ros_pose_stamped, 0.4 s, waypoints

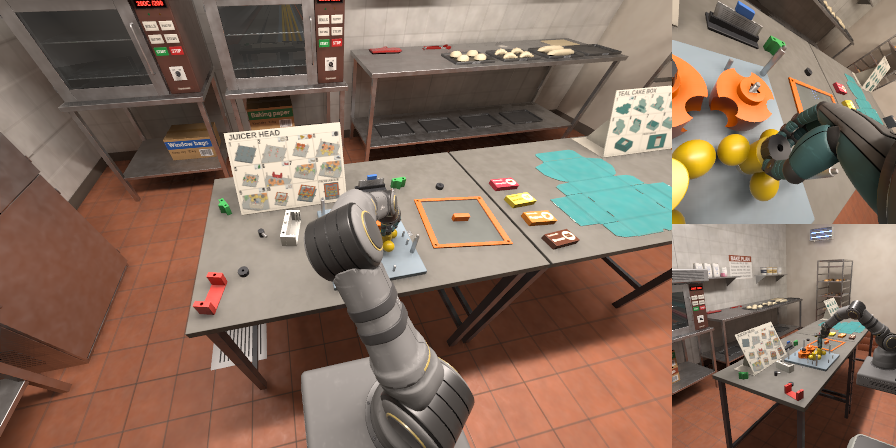R 527 -131 92, -2 3 -100, 61 -79 -3, 23, tips 14 20 104, 18 57 105, 3 54 104. Base. Head -12 47. Camera 17 143 713, 67 -14 -73, -20 -98 0
pose: {position: {x: 0.5270, y: -0.1315, z: 0.0923}, orientation: {x: -0.946, y: -0.323, z: 0.002, w: 0.017}}
gripper: {position: 0.0235}
thumb: {thumb_x: 0.0141, thumb_y: 0.0196, thumb_z: 0.1038}
index: {index_x: 0.0180, index_y: 0.0572, index_z: 0.1048}
middle: {middle_x: 0.0031, middle_y: 0.0542, middle_z: 0.1044}
base: {forward: 0.0000, left: 0.0000, turn_left: 0.000}
head: {pan: -0.202, tilt: 0.819}

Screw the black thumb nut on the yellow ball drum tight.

pose: {position: {x: 0.5295, y: -0.1294, z: 0.0956}, orientation: {x: -0.981, y: 0.193, z: 0.000, w: 0.000}}
gripper: {position: 0.0093}
thumb: {thumb_x: 0.0142, thumb_y: 0.0295, thumb_z: 0.1021}
index: {index_x: 0.0171, index_y: 0.0488, index_z: 0.1029}
middle: {middle_x: 0.0033, middle_y: 0.0525, middle_z: 0.1041}
base: {forward: 0.0001, left: 0.0001, turn_left: 0.000}
